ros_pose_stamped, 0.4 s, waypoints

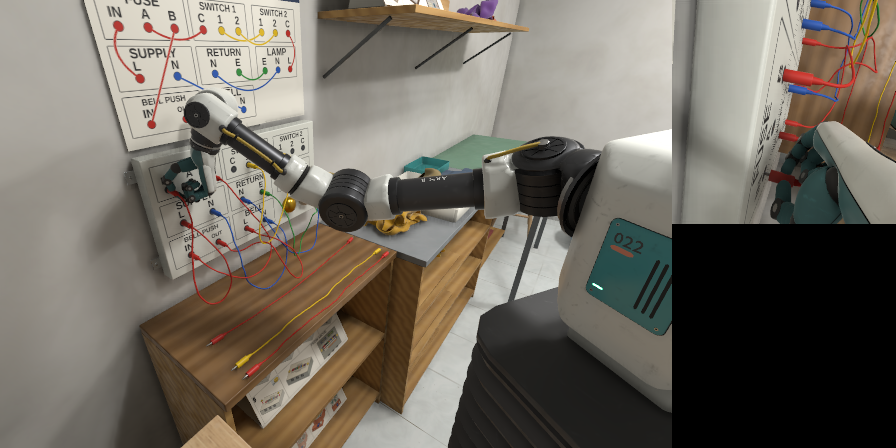R 600 -598 1119, 88 -2 -48, -48 -19 -86, 1, tips 17 35 106, 18 56 108, 7 45 63, -10 43 56, -22 42 51. Base. Camera 498 162 1404, -31 -83 -47, -94 35 0
pose: {position: {x: 0.6003, y: -0.5981, z: 1.1192}, orientation: {x: -0.660, y: 0.552, z: -0.398, w: 0.318}}
gripper: {position: 0.0005}
thumb: {thumb_x: 0.0166, thumb_y: 0.0352, thumb_z: 0.1058}
index: {index_x: 0.0184, index_y: 0.0564, index_z: 0.1084}
middle: {middle_x: 0.0067, middle_y: 0.0451, middle_z: 0.0634}
ring: {ring_x: -0.0099, ring_y: 0.0428, ring_z: 0.0565}
little: {little_x: -0.0215, little_y: 0.0418, little_z: 0.0512}
base: {forward: 0.0000, left: 0.0000, turn_left: 0.000}

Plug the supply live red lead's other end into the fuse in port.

pose: {position: {x: 0.6031, y: -0.6064, z: 1.1202}, orientation: {x: -0.659, y: 0.550, z: -0.401, w: 0.319}}
gripper: {position: 0.0000}
thumb: {thumb_x: 0.0201, thumb_y: 0.0538, thumb_z: 0.0950}
index: {index_x: 0.0225, index_y: 0.0382, index_z: 0.0962}
middle: {middle_x: 0.0067, middle_y: 0.0451, middle_z: 0.0627}
ring: {ring_x: -0.0100, ring_y: 0.0427, ring_z: 0.0571}
little: {little_x: -0.0219, little_y: 0.0418, little_z: 0.0510}
